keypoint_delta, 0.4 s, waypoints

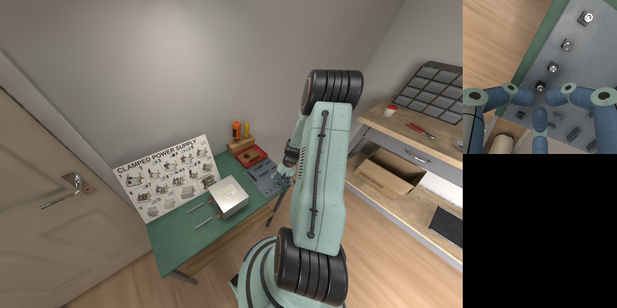R 278 729 480, 0 100 -1, -56 1 83, 15, tips 0 -16 133, 13 7 133, -13 8 133. Base. Camera 769, 0 73 68, 100 0 0

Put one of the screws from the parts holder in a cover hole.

R500529499497501504502501497t500500500i500500500m500500500
